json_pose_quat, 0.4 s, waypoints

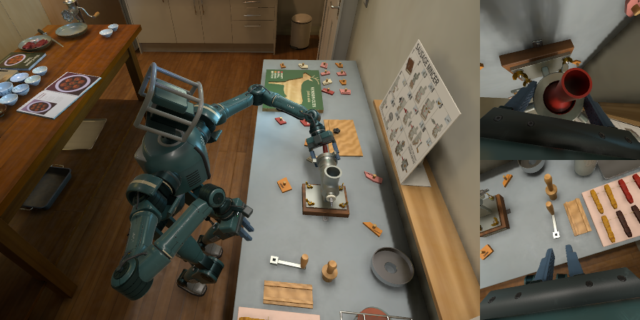R 406 -214 228, 49 7 -87, 14 -99 0, 23. L 592 275 137, 50 -71 -50, 82 21 53, 87. Base. Camera 597 -687 1118, -27 63 -73, 94 35 -5
{"right": {"position": [0.406, -0.214, 0.228], "rotation": [0.019, -0.964, -0.066, -0.257], "gripper": 0.023}, "left": {"position": [0.592, 0.275, 0.137], "rotation": [0.495, 0.624, 0.600, -0.076], "gripper": 0.087}, "base": [0.000, 0.000, 0.000]}

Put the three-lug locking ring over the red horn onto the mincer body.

{"right": {"position": [0.407, -0.215, 0.227]}, "left": {"position": [0.594, 0.276, 0.138], "rotation": [0.578, 0.651, 0.484, 0.092], "gripper": 0.076}}
